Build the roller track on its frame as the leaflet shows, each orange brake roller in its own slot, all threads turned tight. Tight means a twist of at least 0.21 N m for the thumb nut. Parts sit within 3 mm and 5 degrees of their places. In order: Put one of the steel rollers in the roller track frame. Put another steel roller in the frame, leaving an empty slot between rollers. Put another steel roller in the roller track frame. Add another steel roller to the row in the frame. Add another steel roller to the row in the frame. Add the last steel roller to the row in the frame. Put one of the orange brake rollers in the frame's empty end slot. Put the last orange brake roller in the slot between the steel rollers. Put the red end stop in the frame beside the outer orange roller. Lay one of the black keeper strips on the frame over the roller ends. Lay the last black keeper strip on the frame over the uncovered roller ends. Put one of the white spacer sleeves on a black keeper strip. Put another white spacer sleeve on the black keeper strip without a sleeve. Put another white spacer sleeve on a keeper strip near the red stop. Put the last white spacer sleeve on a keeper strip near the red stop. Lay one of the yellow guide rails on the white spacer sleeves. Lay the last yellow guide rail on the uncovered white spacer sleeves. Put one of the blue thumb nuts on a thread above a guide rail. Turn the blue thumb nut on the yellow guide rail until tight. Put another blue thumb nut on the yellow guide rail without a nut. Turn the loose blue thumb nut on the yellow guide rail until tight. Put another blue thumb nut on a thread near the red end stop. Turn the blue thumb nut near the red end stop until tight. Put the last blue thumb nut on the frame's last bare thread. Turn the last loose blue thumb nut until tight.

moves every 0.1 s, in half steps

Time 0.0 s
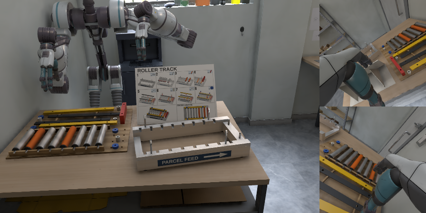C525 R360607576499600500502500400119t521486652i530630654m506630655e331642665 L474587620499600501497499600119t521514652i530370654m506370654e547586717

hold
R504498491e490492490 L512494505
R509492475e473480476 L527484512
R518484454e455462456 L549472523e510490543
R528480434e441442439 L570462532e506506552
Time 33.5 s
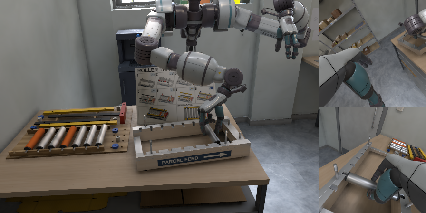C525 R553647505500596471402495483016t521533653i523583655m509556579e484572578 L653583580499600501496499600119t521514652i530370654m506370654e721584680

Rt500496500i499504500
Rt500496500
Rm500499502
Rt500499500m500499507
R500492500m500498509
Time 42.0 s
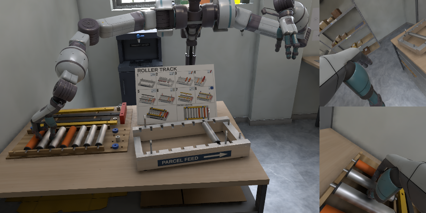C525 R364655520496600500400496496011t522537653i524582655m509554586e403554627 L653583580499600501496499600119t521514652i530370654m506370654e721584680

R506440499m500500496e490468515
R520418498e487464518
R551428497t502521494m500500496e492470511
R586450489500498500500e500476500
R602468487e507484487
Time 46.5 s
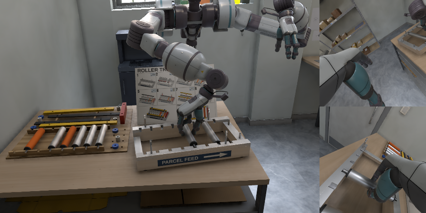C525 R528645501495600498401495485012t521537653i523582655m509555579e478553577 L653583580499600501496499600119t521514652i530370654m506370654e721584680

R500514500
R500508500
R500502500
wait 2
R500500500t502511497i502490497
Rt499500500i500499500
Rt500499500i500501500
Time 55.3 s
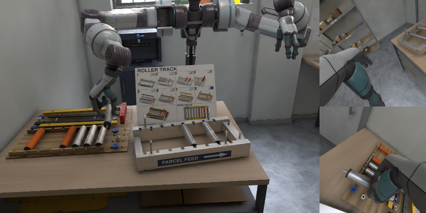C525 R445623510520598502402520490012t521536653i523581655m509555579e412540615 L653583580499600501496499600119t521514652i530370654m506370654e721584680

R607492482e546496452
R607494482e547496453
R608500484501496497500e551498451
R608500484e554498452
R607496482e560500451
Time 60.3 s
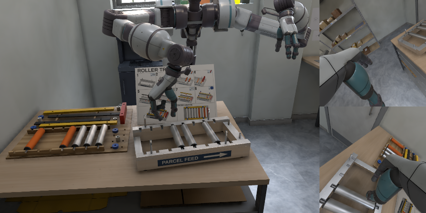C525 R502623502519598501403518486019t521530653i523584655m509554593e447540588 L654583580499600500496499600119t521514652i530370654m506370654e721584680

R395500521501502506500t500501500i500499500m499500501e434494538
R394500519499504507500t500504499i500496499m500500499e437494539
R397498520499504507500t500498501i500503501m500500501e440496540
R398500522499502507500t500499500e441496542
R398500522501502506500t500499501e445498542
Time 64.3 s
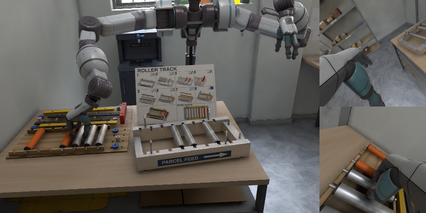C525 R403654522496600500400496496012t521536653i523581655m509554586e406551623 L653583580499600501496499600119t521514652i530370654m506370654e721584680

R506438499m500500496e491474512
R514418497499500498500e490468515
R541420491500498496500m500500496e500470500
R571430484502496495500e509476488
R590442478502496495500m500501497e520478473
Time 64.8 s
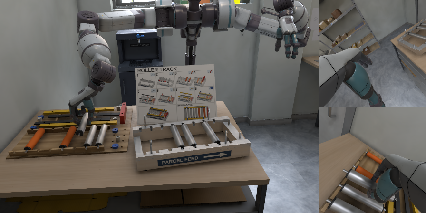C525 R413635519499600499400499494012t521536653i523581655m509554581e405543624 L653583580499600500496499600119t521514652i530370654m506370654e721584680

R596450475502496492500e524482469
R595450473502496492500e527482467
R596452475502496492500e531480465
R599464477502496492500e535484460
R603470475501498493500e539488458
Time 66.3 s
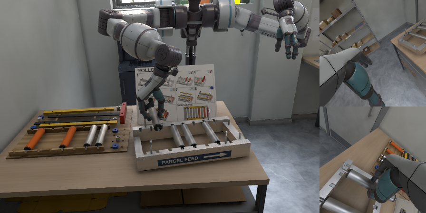C525 R495623499519598503403519485012t521536653i523581655m509555579e441539591 L653583580499600501496499600119t521514652i530370654m506370654e721584680

R570530482502498495500e549520473
R540550489500498496500e532528483
R514564497e514530492
R500562500
R498552501
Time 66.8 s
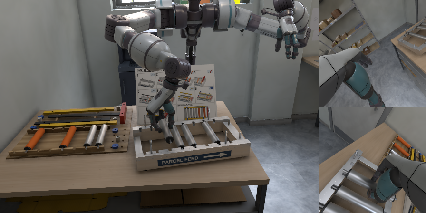C525 R502637497521598504404521484012t521536653i523581655m509555579e449546586 L653583580499600501496499600119t521514652i530370654m506370654e721584680

R500544500
R503526501
R500508500
hold
hold
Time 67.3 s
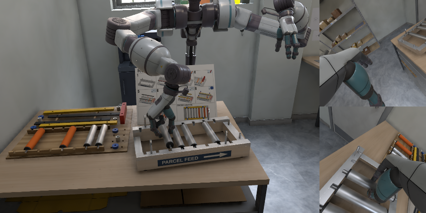C525 R503642497521598503404521483012t521536653i523581655m509555579e450549586 L653583580499600501496499600119t521514652i530370654m506370654e721584680

hold
hold
R501508502500504500500
R501516502498506501500
R501520502
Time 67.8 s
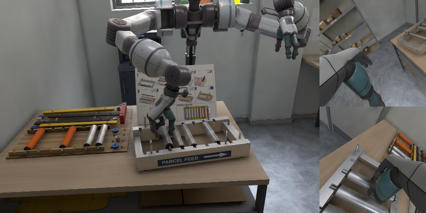C525 R503644497521598502403521486012t521536653i523581655m509555579e450551586 L653583580499600501496499600119t521514652i530370654m506370654e721584680

R500516500
R500516500
R500514500
R500508500
hold
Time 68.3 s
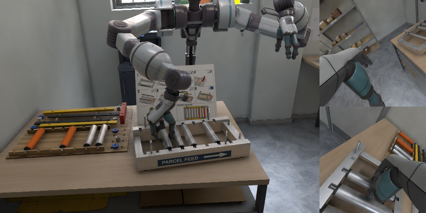C525 R503647497521598502403521486012t521536653i523581655m509555579e451553586 L653583580499600501496499600119t521514652i530370654m506370654e721584680

hold
R500500500t503516496i503484496m500500499
Rt501506499i501495499
Rt500499500i500501500m500500501
Rm500500501
Rt500499500
Ri500501500
Rt500497500i499503500
Rt500495500i499505500m500499504
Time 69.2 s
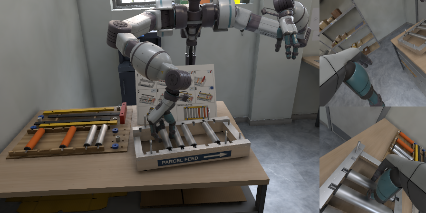C525 R503647497521598502403521486016t521533653i523585655m509555580e451553586 L653583580499600501496499600119t521514652i530370654m506370654e721584680

Rt500494500i499503500m500500507
Rt501494500m500499509
Rm500500507
Rt500495500m500500503
R503498501t500495501m499500503
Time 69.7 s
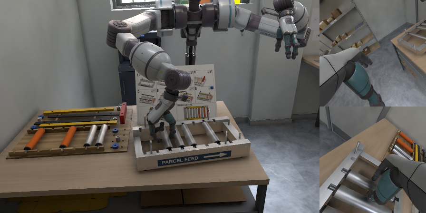C525 R502647497521598502403521486021t521530653i522588655m509554590e451553586 L653583580499600501496499600119t521514652i530370654m506370654e721584680

R503484501e500486500
R503466501t500495501m500500503e497476499
R502436499e492464502
R496420502t500501500e487460505
R482406505t500503500e475452514
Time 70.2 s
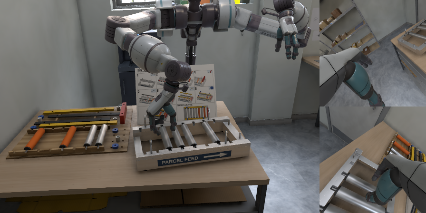C525 R503635497521598501403521486025t521525653i522588655m509554593e449546586 L654583580499600501496499600119t521514652i530370654m506370654e721584680

R461416512i500499500e463458520
R431446520500502500500t500503500e446472530
R409480525503504501500e434488541
R396498527503504501500e429496546
R395498528500504500500e428496551
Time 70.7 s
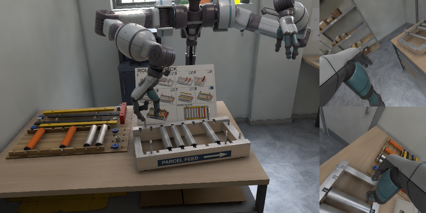C525 R484623502520598502403520488021t522529653i522587655m509554593e434539595 L653583580499600500496500600119t521514652i530370654m506370654e721584680

R396500530e432498551
R398500531501502502500e436498554
R398506531501504502500e441502551
R397512529501504502500e446502550
R396516527
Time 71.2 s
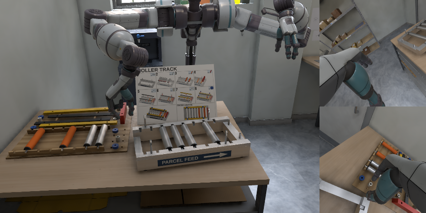C525 R457625510519598501402519491020t522530653i522587655m509554593e417539609 L653583580499600501496499600119t521514652i530370654m506370654e721584680

R399522528500504500500
R402534529501504502500
R405538527501504502500e464512543
R407542526e468510541
R407544526498504501500e467516543
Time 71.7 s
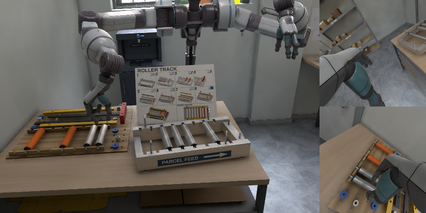C525 R431633518519598501402519494020t522530653i522587655m509554593e406543622 L653583580499600500496500600119t521514652i530370654m506370654e721584680

R412548526e471520539
R422552525e478518530
R453550514501502502500
R480544504
R499526498
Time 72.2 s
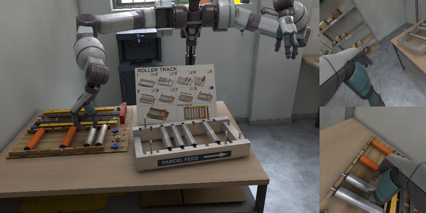C525 R415646523519598501402519496020t522530653i522587655m509554593e402548627 L653583580499600500496500600119t521514652i530370654m506370654e721584680

R502508499498500501500
hold
hold
R501514502
R500528500
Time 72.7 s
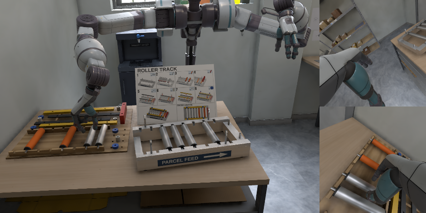C525 R415648523518598500402518496020t522530653i522587655m509554593e402548627 L653583580499600500496500600119t521514652i530370654m506370654e721584680

R502532499
R500528500
R500524500
R498520501
R500512500
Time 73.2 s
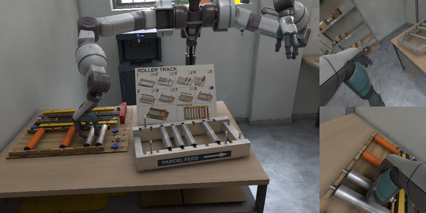C525 R415655522518598500402518496020t522530653i522587655m509554593e403551626 L653583580499600501496499600119t521514652i530370654m506370654e721584680

R503504501
hold
hold
Rt500501500i501496500
Rt500504500i501493500
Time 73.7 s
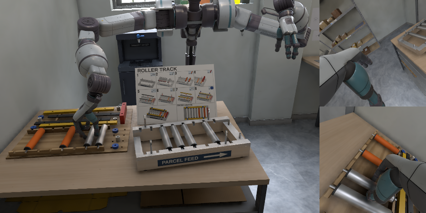C525 R415655523518598500402518496018t522531653i523585655m509554593e403552626 L653583580499600501496499600119t521514652i530370654m506370654e721584680

Ri501493500
Rt499504500i500496500
Rt500503499i501494498
Rt501511497i502486496m500500497
Rt502519494i504478493m500499496
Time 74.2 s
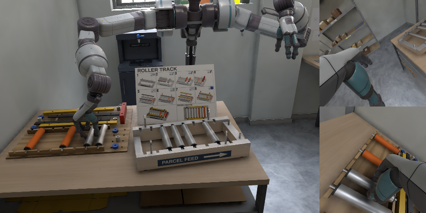C525 R415655523518598500402518496013t522534653i523581655m509554591e403552626 L653583580499600501496499600119t521514652i530370654m506370654e721584680

Rt502522494i504477493
R500496500m500500496
R500482500i503477493m500500496
R502460499m500500496e496480505
R507434496m500500496e495470507
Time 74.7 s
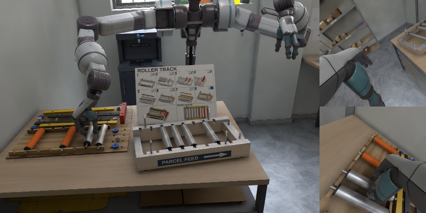C525 R415650522518598500402518496012t522535653i524581655m509554585e403550627 L653583580499600501496499600119t521514652i530370654m506370654e721584680

R518416495e495468507
R542414489502498499500m500500496e505468493
R565422478502496499500
R581428469502494499500m500501497
R587438468502494499500
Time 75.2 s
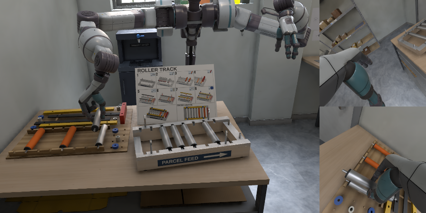C525 R430629517519598501402519493012t521535653i524581655m509554580e405542624 L653583580499600501496499600119t521514652i530370654m506370654e721584680

R591450466
R596462463501496497500t503521494m500501499e545482445
R599478464501494497500e551484442
R602486462e555488442
R603496464500496500500e558498443
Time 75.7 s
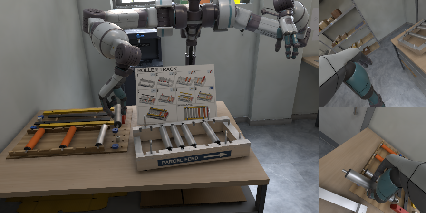C525 R456622508520598502403520489013t522535653i524580655m509556579e417539610 L653583580499600501496499600119t521514652i530370654m506370654e721584680

R605500463500494500500e562502443
R602498462499494498500e563502445
R603498464e567500447
R600504466501496497500e570504448
R595508466499496498500e568506453
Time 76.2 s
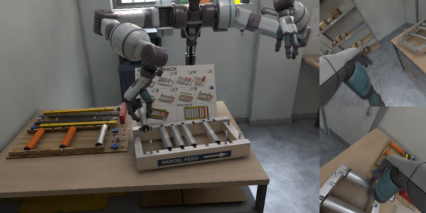C525 R483623498521598503403521485013t522535653i524580655m509556579e434539595 L653583580499600501496499600119t521514652i530370654m506370654e721584680

R569532476
R541552487500498500500
R515562494
R502560499
R498552501497500499500e506522494
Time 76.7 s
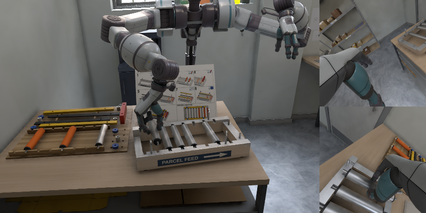C525 R490637495521598504404521484013t522535653i524580655m509556579e444547589 L653583580499600501496499600119t521514652i530370654m506370654e721584680

R498544501e504516498
R500524500
hold
hold
hold
hold
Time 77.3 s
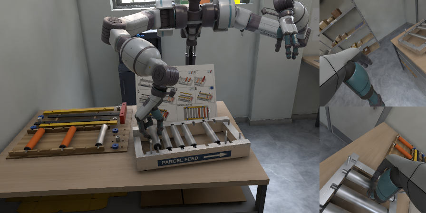C525 R491642495521598503404521484013t522535653i524580655m509556579e444549589 L653583580499600501496499600119t521514652i530370654m506370654e721584680

hold
R499508503500502500500
R497516504
R499520503500502500500
R500516500
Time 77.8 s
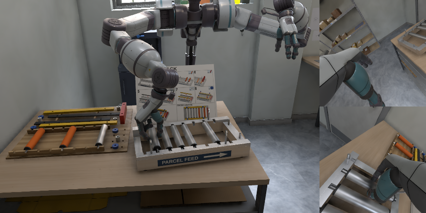C525 R490645495521598503403521485013t522535653i524580655m509556579e444550589 L653583580499600501496499600119t521514652i530370654m506370654e721584680

R500516500
R500514500
R500508500
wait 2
Rt503516496i502483495
R500500500t501506499i501494499
Rt500499500i500501500
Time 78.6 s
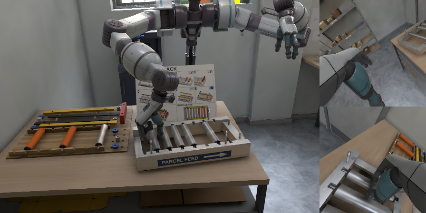C525 R490647495521598503403521485014t522534653i524582655m509556579e445552589 L653583580499600501496499600119t521514652i530370654m506370654e721584680

hold
Rt500499500
Ri500501500
Rt500497500i500503500
Rt500495500i499506500m500499504
Rt500494500m500499508
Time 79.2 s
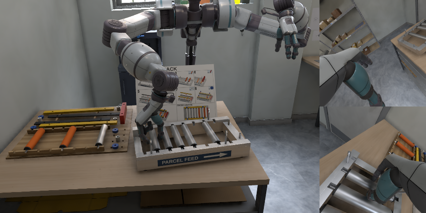C525 R490648495521598503403521485019t522531653i523586655m509555580e445552589 L653583580499600501496499600119t521514652i530370654m506370654e721584680

Rt500494500i499502500m500498509
Rm500500508
Rt500495500m500500506
R503498501m500500503
R503484501t500495500i500499499m500500502
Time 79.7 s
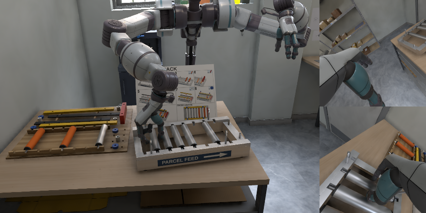C525 R490647495521598503403521485021t522529652i522588655m509554592e445552589 L653583580499600501496499600119t521514652i530370654m506370654e721584680

R503464501t499495501
R503436501e494464501
R497416504t500501500e490452503
R482408508501500502500t500504500e477452513
R462418519500502504500t500503500i499502500e466458521
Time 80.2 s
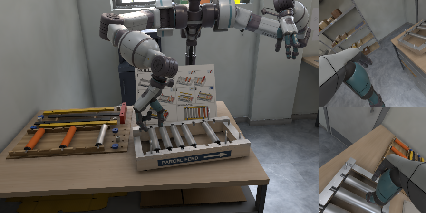C525 R489630496520598502403520485024t521526653i523587654m509554592e441543591 L654583580499600501496499600119t521514652i530370654m506370654e721584680

R436450529499504507500e450470534
R416478537500504509500e443482541
R402498542501504511500e438492545
R401500543500504512500e439492547
R403504544500504512500e444496547
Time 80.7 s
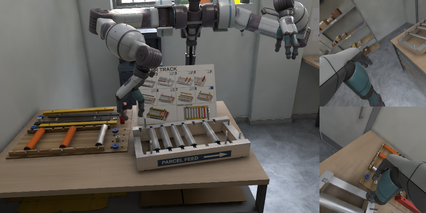C525 R467624506512599500401512489023t521527653i522589654m509554592e426538602 L653583580499600501496499600119t521514652i530370654m506370654e721584680

R405510543500506512500e446500548
R407522542501506513500e452506545
R409534541501504513500e458512539
R416546537500504512500e465516535
R419556535500506512500e470518533
